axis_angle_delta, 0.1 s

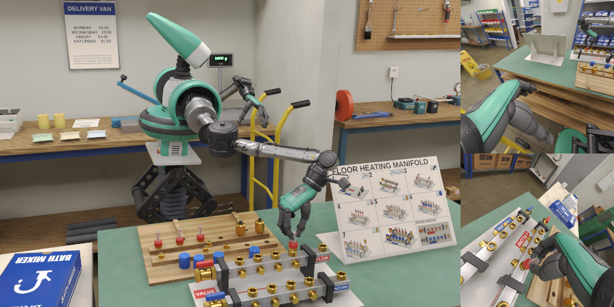R 175 -767 151, 0 0 -100, -100 -6 0, 7, tips 15 34 125, 24 58 125, 6 55 126, -10 42 59, -21 41 53. L 336 22 263, -39 -38 -84, -66 75 -3, 96, tips 15 12 123, 21 -106 124, 4 -106 125, -13 -107 122, -28 -104 102. Base. Camera -313 -1709 724, 29 90 -31, 95 -30 1

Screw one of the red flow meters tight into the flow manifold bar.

right position: 0.0 0.0 -0.2; rotation: 0.01 0.00 1.00 3.1; gripper: 0.7; thumb: -0.1 -0.1 0.0; index: 0.1 0.1 0.0; middle: 0.0 0.1 0.0; ring: 0.0 0.1 -0.1; little: 0.0 0.0 -0.1
left position: 0.0 0.0 0.0
base: 0.0 0.0 0.0
